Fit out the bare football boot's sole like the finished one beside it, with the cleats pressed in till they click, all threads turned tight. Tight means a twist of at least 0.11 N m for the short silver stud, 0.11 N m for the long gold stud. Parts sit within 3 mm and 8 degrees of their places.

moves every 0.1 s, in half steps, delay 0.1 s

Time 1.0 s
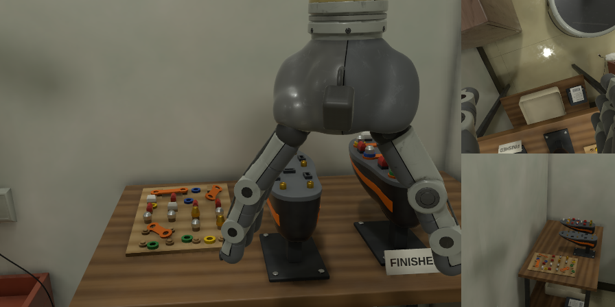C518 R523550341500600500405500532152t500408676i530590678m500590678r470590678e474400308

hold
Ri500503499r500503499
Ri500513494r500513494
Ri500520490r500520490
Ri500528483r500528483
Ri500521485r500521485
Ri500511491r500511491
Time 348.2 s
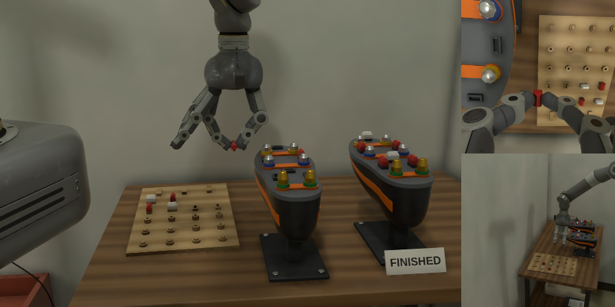C518 R504555466497600500400497495008t500483676i530612667m500514678r470606670e484431390

R561472433498502501500
R558516437
R537536460497502499500
R514536485
R499522498
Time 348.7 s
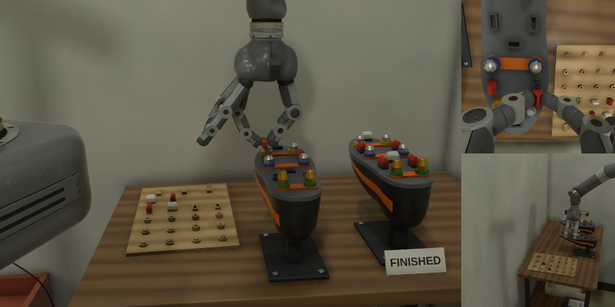C518 R514560455497600499400497497008t500483676i530612667m500514678r470606670e488429383

R498508501500500500500
hold
hold
R500506500502500499500
R502512499
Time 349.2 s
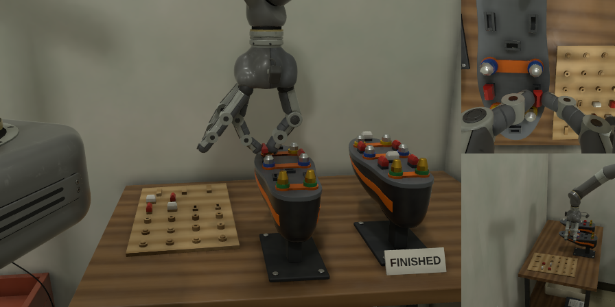C518 R514561455497600500400497497008t500483676i530612667m500514678r470606670e488429383

R503514498
R502512499
R500508500
hold
R500500500
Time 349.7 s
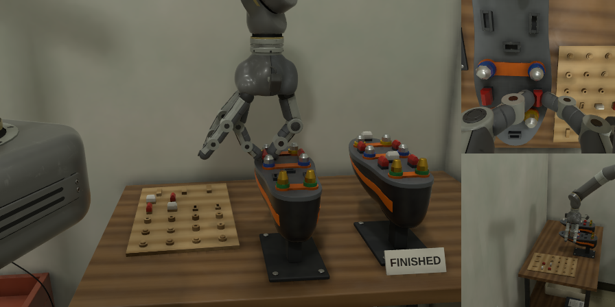C518 R514563455497600500400497497008t500483676i530612667m500514678r470606670e489431384

hold
Rt500503499i500501499m500495499
Rt500501500m500498500
Rt500499500i500501500m500501500
Rt500498500m500502500
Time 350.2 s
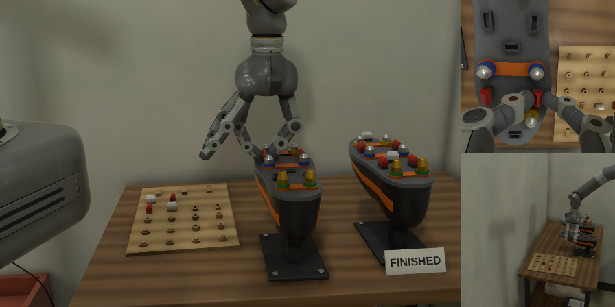C518 R514563455497600500400497497010t500482676i530611668m500515678r470606670e489430384

Rt500496500m500503500
Ri500501500
Rt500498500i500501499m500502500r500503498
Ri500507495r500511493
R500498500i500509492r500513491
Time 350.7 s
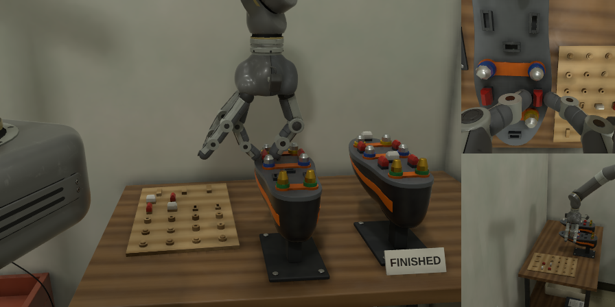C518 R514563455497600500400497497016t500479676i530611668m500518678r470609668e489430384

R500484500r500512491
R500472500500504500500t500505500i500510491m500495500r500510492
R500476500500522500500m500494500
R500486500500542500500t500505500m500494500
R500494500500562500500t500505500m500494500
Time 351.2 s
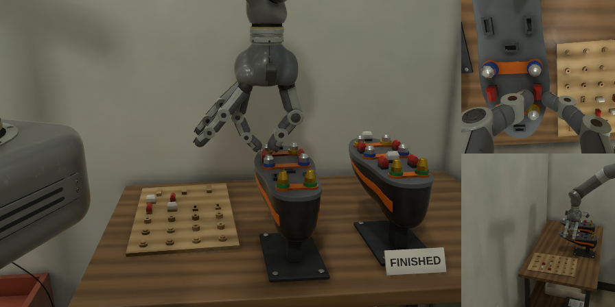C518 R515558455497600501401497513007t500483676i530619662m500513679r470624657e487428383

R498498501500578500500t500505500m500494500
R498498501500586500500t500505500
R500498500500590500500t500505500m500497499
R500498500501590502500t500508497i500504496m500487494r500498502
R500500500501588502500t500518491i500501499m500471484r500493506
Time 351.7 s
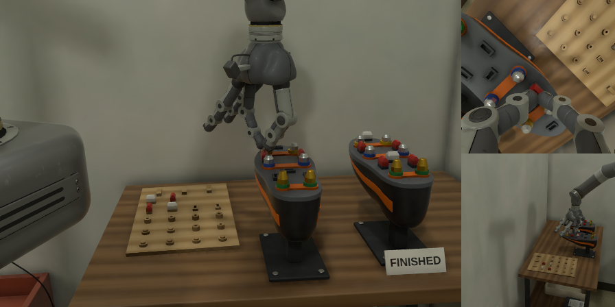C518 R514558455498600503442496581000t500489676i530619662m500508678r470624657e480425386

R501500502500578500500t500514493i500493505m500477488
R500498500500566500500t500507496i500488509m500487494r500492506
R500498500502550499500t500501499m500496498r500492506
R500500500502532499500t500500499i500501499m500497498r500492506
R500504500500514500500i500506496r500492505
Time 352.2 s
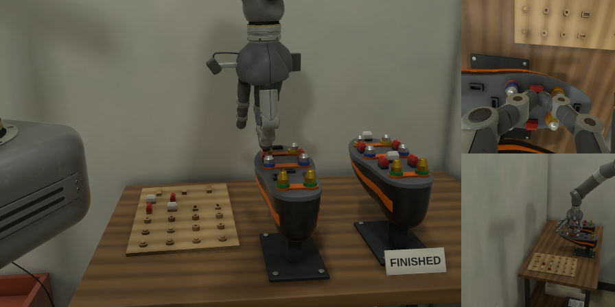C518 R515557455500600504494496600000t500488676i530606671m500508678r470612667e475424388

R498508501i500508494r500495503
R500512500500500500500i500508494r500498501
R499514498r500501499
R499514498t500507497i500506495m500488495r500503498
R500520500t500518491m500470484r500502499
